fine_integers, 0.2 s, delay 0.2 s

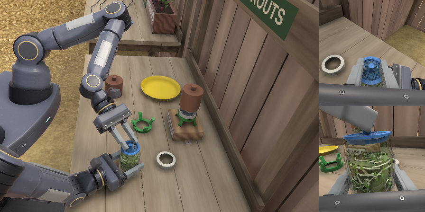R 548 -14 51, 60 80 0, 80 -60 0, 70. L 534 -27 136, 76 -41 -50, -48 -88 0, 30. Camera 694 -566 764, -12 76 -63, 96 25 12
54843,-1395,5103,-16690,-8344,-16630,7011,53352,-2681,13646,24491,-6205,14116,2954

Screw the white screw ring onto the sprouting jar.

54854,-1412,5029,-16665,-8327,-16657,6025,55703,-1101,14985,26467,-3204,11585,4852
